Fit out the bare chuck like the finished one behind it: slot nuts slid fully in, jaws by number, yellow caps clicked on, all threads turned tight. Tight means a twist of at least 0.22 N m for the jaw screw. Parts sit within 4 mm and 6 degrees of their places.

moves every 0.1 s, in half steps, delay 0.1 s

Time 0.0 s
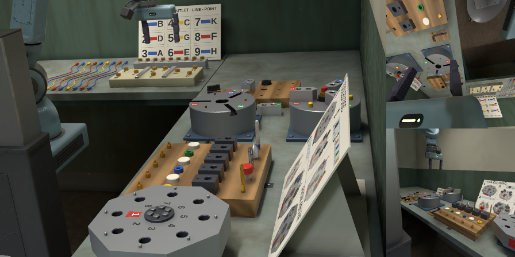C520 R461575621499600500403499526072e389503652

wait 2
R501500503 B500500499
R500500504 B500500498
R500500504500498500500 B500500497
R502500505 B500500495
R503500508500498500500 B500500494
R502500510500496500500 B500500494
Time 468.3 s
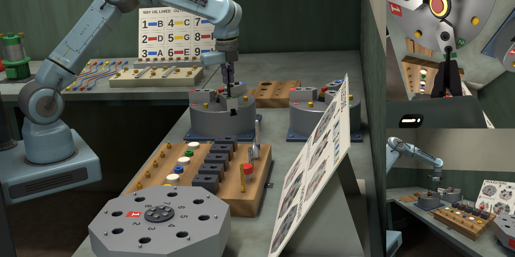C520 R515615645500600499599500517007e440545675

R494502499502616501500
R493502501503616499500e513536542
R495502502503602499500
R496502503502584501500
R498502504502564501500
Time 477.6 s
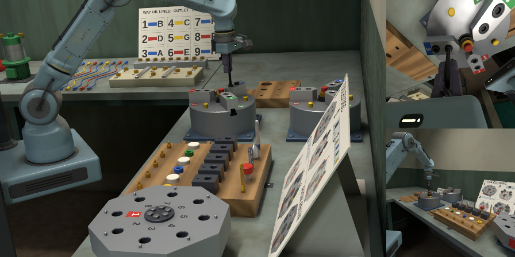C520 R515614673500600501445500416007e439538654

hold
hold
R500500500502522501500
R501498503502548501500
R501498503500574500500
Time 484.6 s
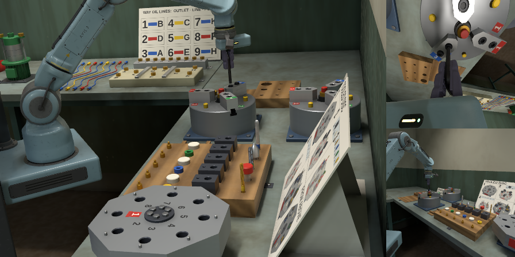C520 R515611674500600501407500463007e438538659

R499504497500462500500
R500508500500482500500
R500510500
R499510502
R500510500500502500500
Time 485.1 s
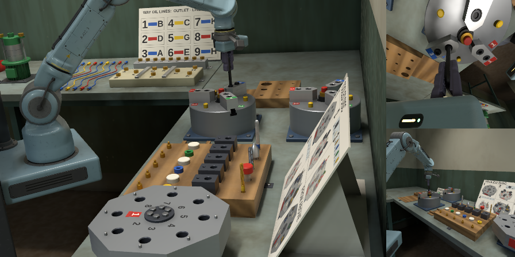C520 R515613673500600501419500441007e439538656

R500510500500504500500
R500510500502504501500
hold
hold
R501506503
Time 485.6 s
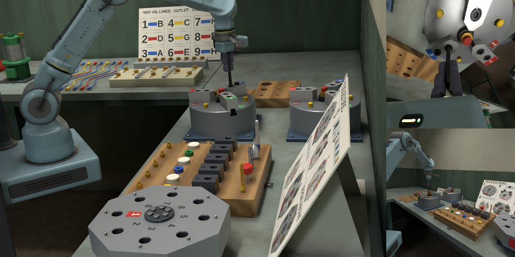C520 R515613673500600502418501443007e439538656

R501504503
R499502502500496500500
R499502502500492500500
R498502499500498500500
R499502497500504500500
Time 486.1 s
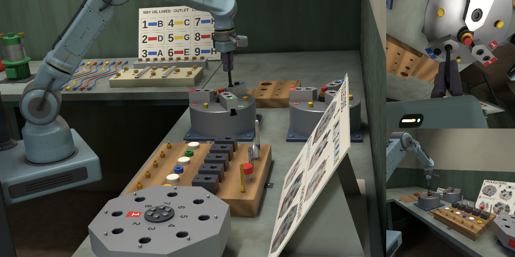C520 R515613673500600501420501440007e439538656

R501502498500510500500
R503502499500512500500
R504502502
hold
R501502503500494500500
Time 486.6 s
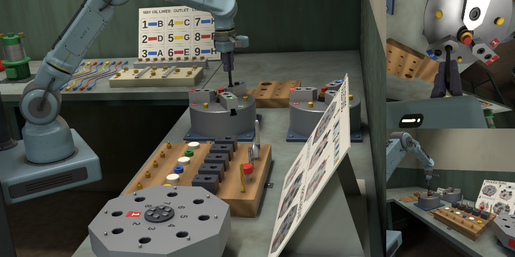C520 R515613673500600501416501445007e439538656

R498502504500488500500
R496502503500490500500
hold
R499500497500502500500
R500500496502508501500
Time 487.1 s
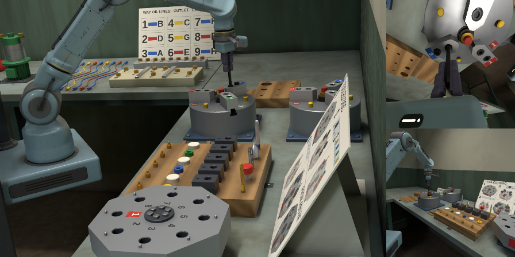C520 R515613674500600501420501440007e438538656

R502500496500512500500
R502500496499510502500
R500502500499500502500
R500504500500494500500
R499504502498494499500
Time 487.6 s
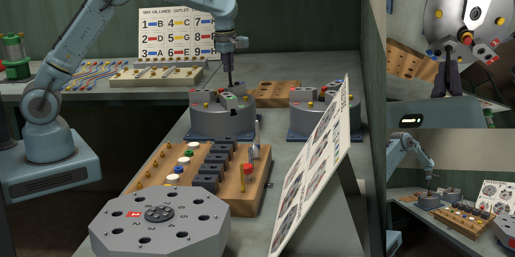C520 R515614673500600502417501444007e439538656

hold
R500500500
hold
R500500500500504500500
R500500500500522500500
R501500503500546500500
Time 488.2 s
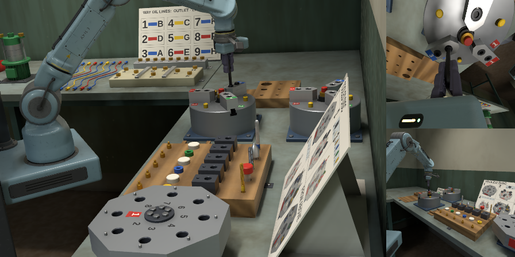C520 R515614673500600501416501446007e439538657

R501500503499574502500
R503500504499596502500
R504500504500608500500e497506537
R505500503500612500500
R504500500499612502500
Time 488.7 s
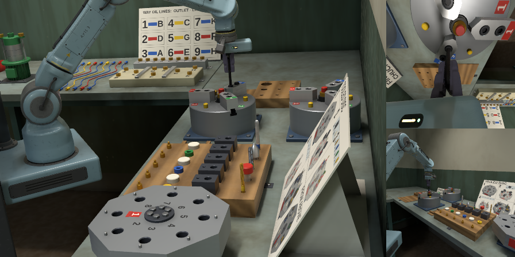C520 R516614674500600501401500514007e438539662

R505500498499614502500
R505500498497612501500
R505500498497612501500
R504500497500614500500e499514538
R503500495500612500500
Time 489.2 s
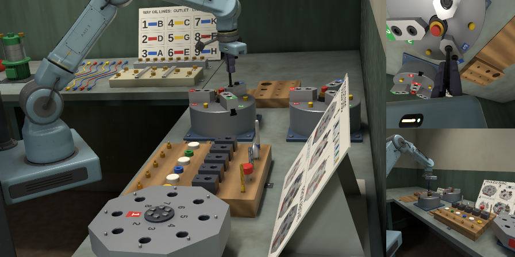C520 R518614674500600500475500597007e438542673

R503500495499614502500
R501500494499612502500
R501500494499610502500
R498500495499612502500
R498500495499614502500e500522540
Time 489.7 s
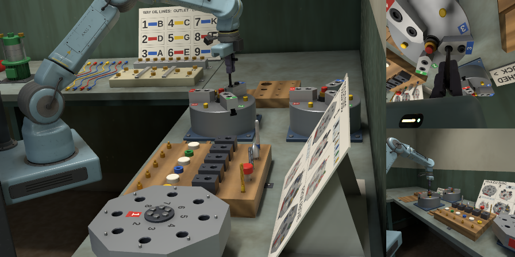C520 R518614673500600499565500576007e438546680

R496500494500612500500
R496502496500612500500
R495502497500612500500
R495500497500610500500e503532539
R494500499502612501500
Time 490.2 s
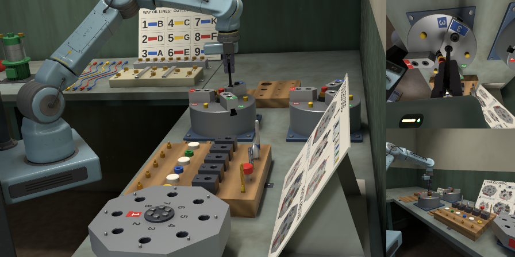C520 R517614672500600499595500468007e438554693

R496502500502612501500
R495502502500614500500
R494500504500614500500
R496500503500612500500e509550536
R498502504500614500500
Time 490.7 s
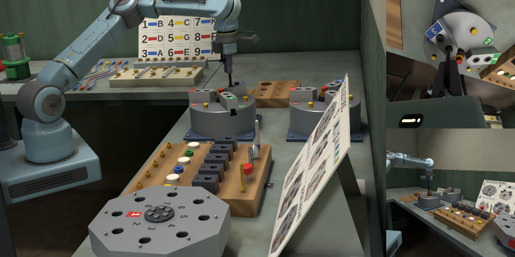C520 R516614672499600500528500404007e439562700

R497502505500610500500
R497500505500608500500
R500500504500604500500
R500500504500582500500
R501500503500558500500e513542509
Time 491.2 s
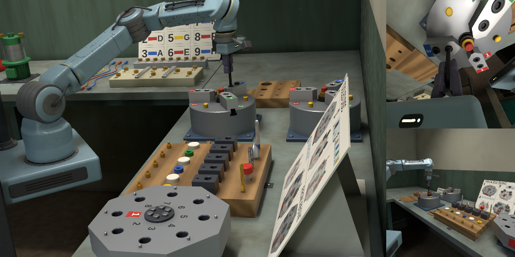C520 R515614673500600501431500428007e443576708

R500492500500528500500
R500484500500498500500e504502497
R499484497500474500500
R501494498500452500500
R500496496500426500500
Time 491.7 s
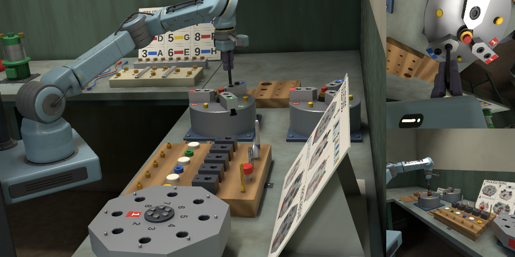C520 R515612674500600500419500441007e444580708

R500496496500406500500
R500498496500394500500
R503500495501388498500
R503500495501390498500
R504498497500390500500
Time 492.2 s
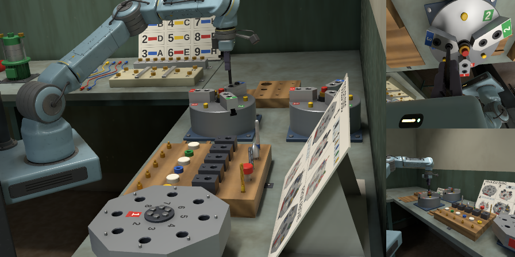C520 R516612672500600500505501400007e440564702

R505498498500390500500
R505498498500390500500
R504498500500390500500
R504498500500392500500
R504500502500388500500
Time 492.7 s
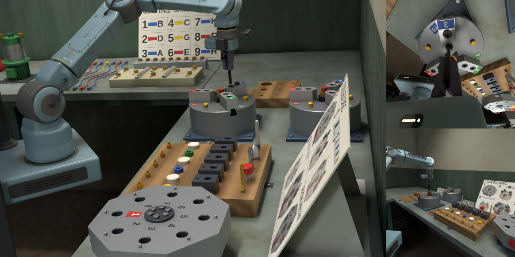C520 R517611672499600500584501445007e438555693

R505498503500386500500
R504498504501390498500
R503500504501390498500e497480470
R500500504498390499500
R499500506498388499500
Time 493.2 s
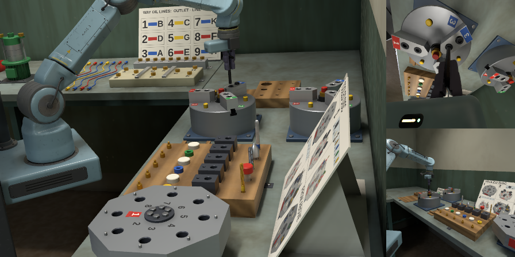C520 R518611672500600500589500546007e438547683

R500498504500388500500
R498498504500390500500
R497500505498392499500
R496500504498392499500
R496500503500388500500
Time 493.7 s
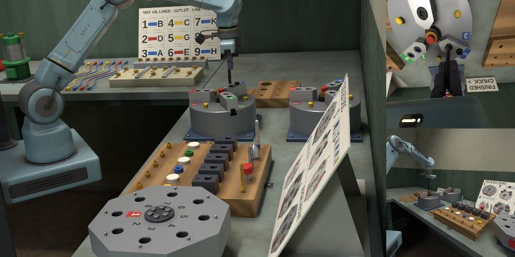C520 R518611674500600500503500600007e437542674

R496500500500390500500
R495498502501392498500e496490476
R493498501501388498500
R494500499498388499500
R496500496500390500500
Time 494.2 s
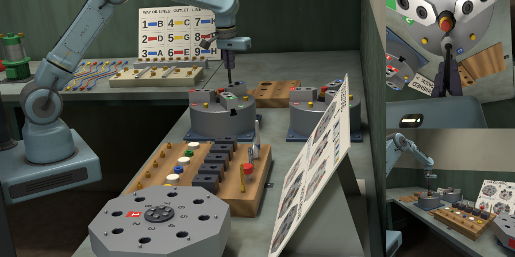C520 R516611675501600500414500551007e437539666

R497498496500394500500
R497498496500398500500
R496500498500418500500
R499502497500440500500
R501504498500464500500
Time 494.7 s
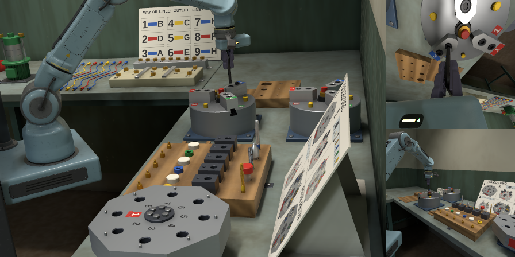C520 R515611674500600501411500455007e438538657

R500510500500484500500
R498510499
R500508500
R500508500500502500500
R500508500500504500500
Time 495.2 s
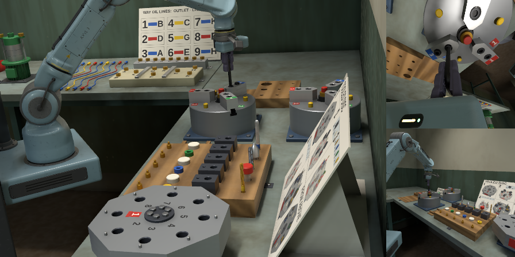C520 R515614674500600501417500444007e439539657

R500506500500504500500
hold
hold
hold
R500498500500522500500
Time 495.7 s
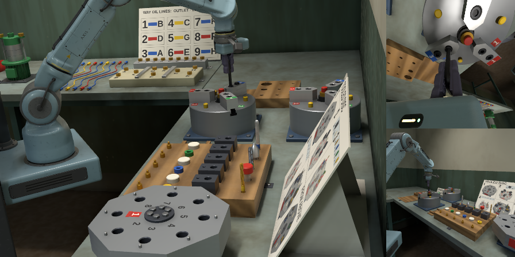C520 R515615674500600501416500446007e439539657

R502498501502548501500
R503498504502576501500
R503498504500596500500
R503500504498608499500e495502538
R505500503500610500500
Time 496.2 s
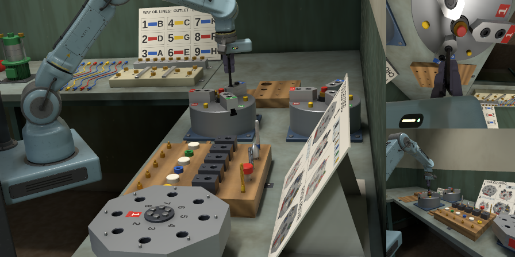C520 R516615674500600501400500508007e438539661

R506500501500612500500
R504500500499610502500
R505500498499612502500
R505500498499612502500e499514538
R504500496500610500500
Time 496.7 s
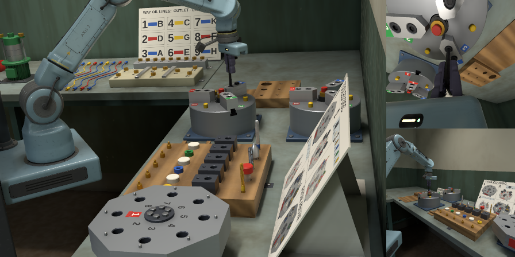C520 R517615674501600500458500591007e438541670

R503500495500612500500
R503500495499612502500
R503500495499614502500
R501500494499612502500e501522538
R498500495500614500500
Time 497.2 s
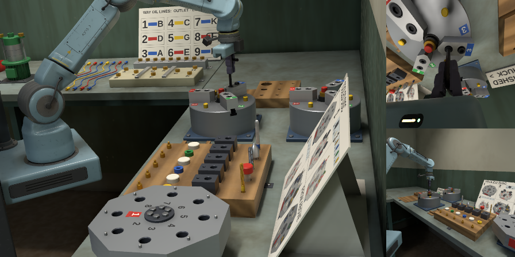C520 R518615673500600499560501580007e438545679

R498500495500614500500
R496500494500612500500
R496500496502614501500
R495500497502612501500e503532539
R495500497501612503500
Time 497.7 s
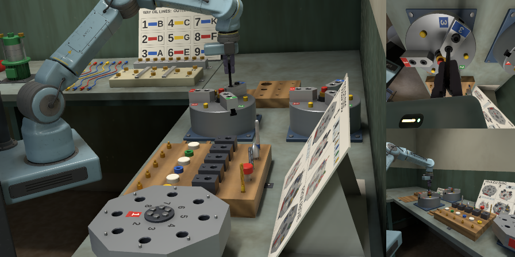C520 R518614672500600499599500485007e438551689

R494500499499610502500
R494500499500612500500
R495500502500614500500
R496500504500612500500
R496500504500614500500e509550536
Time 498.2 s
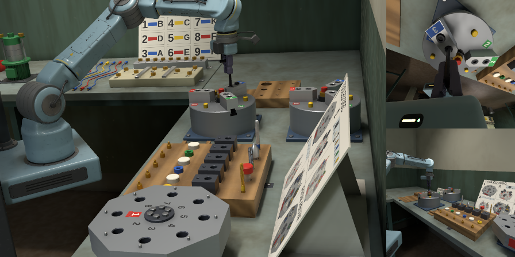C520 R516614672499600500534500406007e439561699

R496500504500612500500
R497502505500612500500
R499502506500610500500
R500502504500602500500
R500500504502582501500
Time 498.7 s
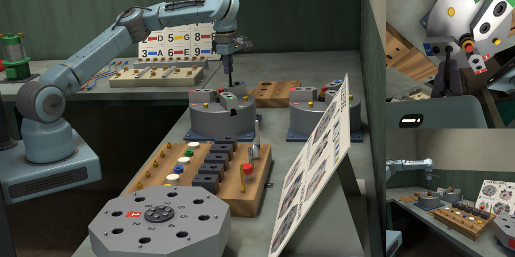C520 R515614673500600501435500424007e442575707

R501500503500558500500e514542507
R500492500500528500500
R500484500500498500500e504502497
R499484497500474500500
R501494498500452500500
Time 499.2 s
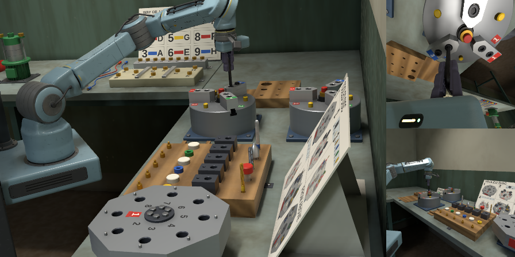C520 R515612674500600501415501448007e445582709

R499496497500426500500
R498496495500406500500
R500498496500396500500
R503500495500390500500
R504500496501390498500
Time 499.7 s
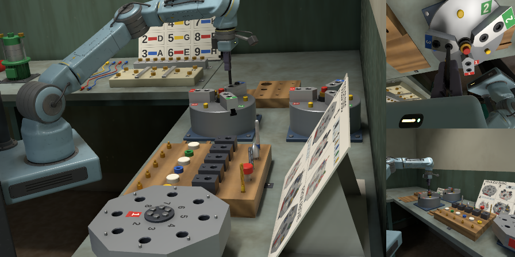C520 R515612673499600501480500402007e442571705

R504498496501390498500
R504498497500390500500
R504498497500388500500
R505500498500390500500
R504498500500388500500
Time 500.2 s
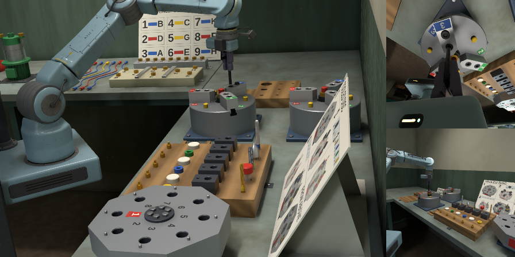C520 R517612672499600500575501434007e439558696

R505498503498388499500
R504498504498390499500
R503500504500390500500e498478468
R503500504500392500500
R502500505500392500500
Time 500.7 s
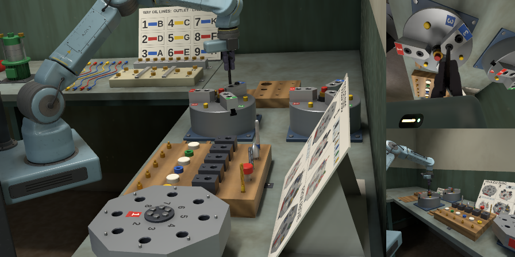C520 R518612673500600499590501544007e438548684

R500498504500390500500
R500498504500388500500
R500498504500388500500
R497500505501388498500
R496500504501392498500e496484476
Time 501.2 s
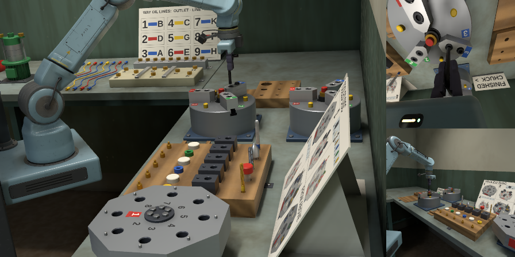C520 R518612674501600500506500600007e438543674

R494500504498390499500
R496500503498390499500
R496498500500388500500
R496498500501388498500
R494500499501390498500
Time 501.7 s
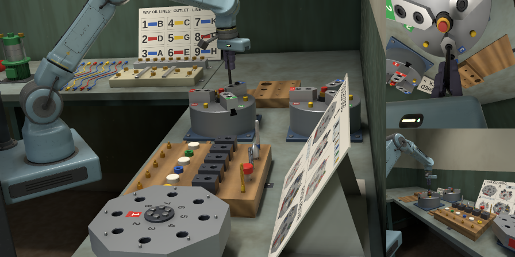C520 R517612674500600501422500563007e437540668

R495500497500390500500
R496500496498394499500
R496498498498400499500
R496498498500418500500
R499502497502440501500
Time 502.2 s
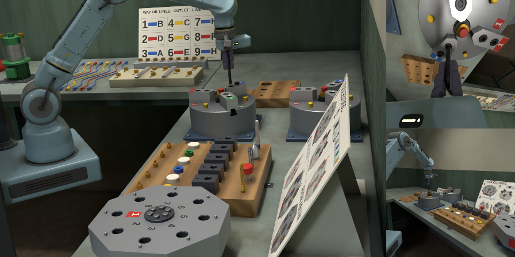C520 R515612674500600501405500469007e438538660

R499506497502466501500
R500510500500484500500
R500510500500494500500
R500508500
R501508498500504500500
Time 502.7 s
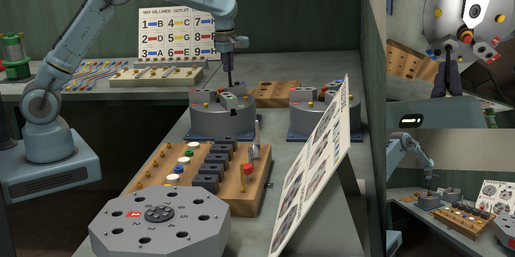C520 R515614674500600501415500447007e439538657

R500508500500506500500
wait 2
R501506498
R501504498
R501502498500496500500
R500502500498492499500
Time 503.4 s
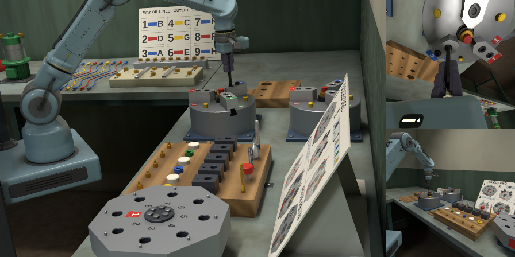C520 R515614674500600502414501449007e439538657

R500502500498498499500
R499500502500504500500
R499500502500510500500
R497500501500512500500
R498500499
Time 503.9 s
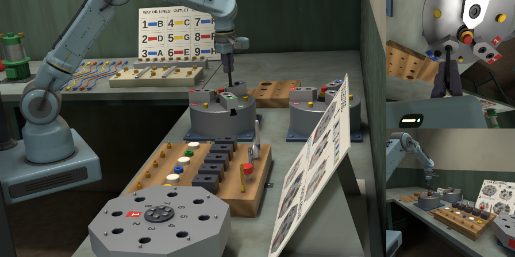C520 R515614674500600501414501450007e439538657

R499500497
R502500496499494502500
R501500498499488502500
R503500499500490500500
R502498501e499502506
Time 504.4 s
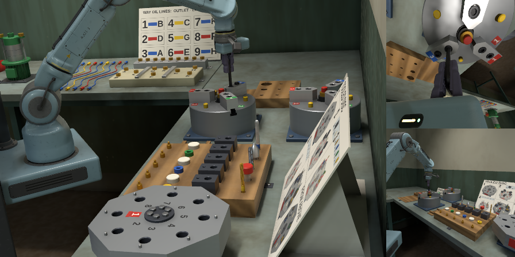C520 R515614674500600501414500448007e439539657

R501498503500502500500
R499500506500508500500
R496500503500510500500
R496500500500508500500
R498502499500502500500
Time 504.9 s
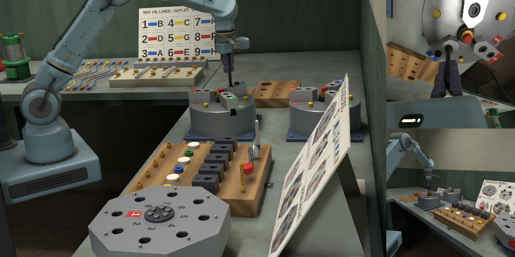C520 R515614674500600501413500451007e439539658

R501504498500494500500
R501506498
hold
hold
hold
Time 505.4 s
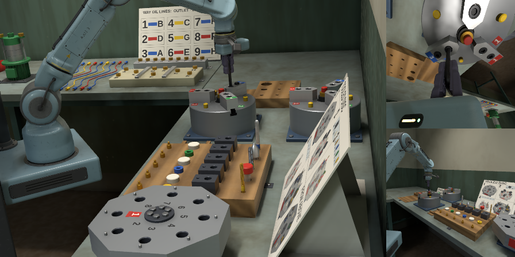C520 R515615674500600501414501450007e439539658

R502498501502520501500
R501498503502546501500
R503500504500572500500
R503500504500592500500
R504500502499604502500
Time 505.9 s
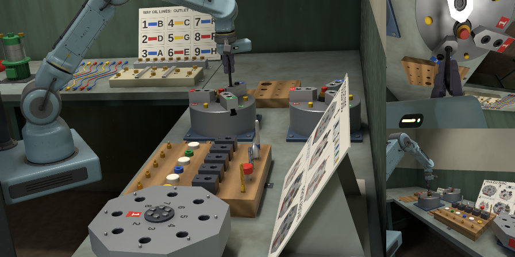C520 R516615674500600501400500499007e438539662

R505500503499608502500
R505500503500610500500
R504500500500610500500e496508538
R505500498500608500500
R505500498499610502500
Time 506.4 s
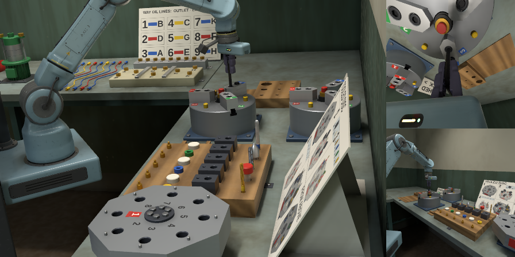C520 R517615674501600501439500579007e438541669

R504500496499608502500
R504500496499608502500
R503500495500610500500
R501500494500608500500
R500500496500608500500e501520538
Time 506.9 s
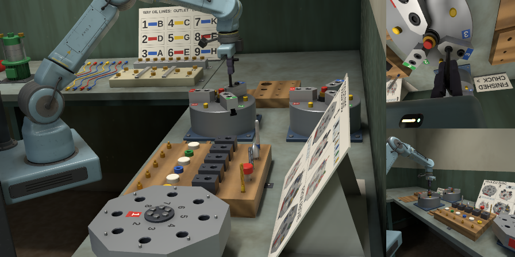C520 R518615673501600499538500593007e438544677

R500500496499608502500
R498500495499608502500
R496500494502610501500
R496500496502608501500
R496500496500610500500e503530539
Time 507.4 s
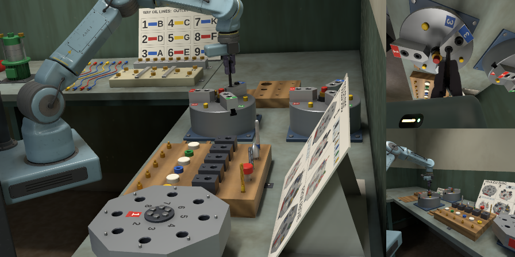C520 R518615672500600499599500514007e438550687

R495500497499610502500
R494502499500608500500
R494502499500608500500
R495500502502606501500
R496500503502594501500e507540530
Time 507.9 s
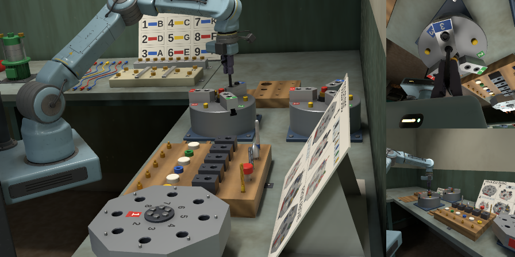C520 R516615672499600500555500416007e439560698

R497500501500574500500
R496502503500560500500
R497502501500548500500
R499502502500544500500
R499502502499544502500
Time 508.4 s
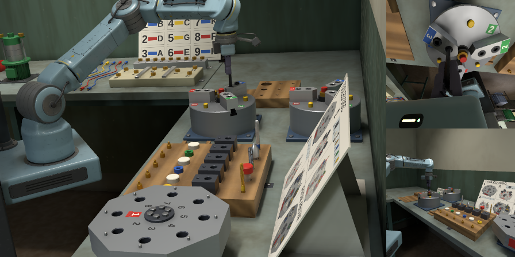C520 R516615672499600500505500400007e440566703

R499502502500536500500
R499502502500528500500
R499500502500524500500
R499500502500522500500
R499500502500522500500
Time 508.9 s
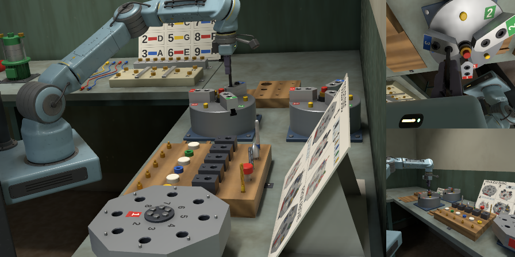C520 R516615673499600500475500403007e441570705

R499500502500522500500
R499502502500522500500
R499502502500522500500
R499502502502522501500
R500502500502522501500
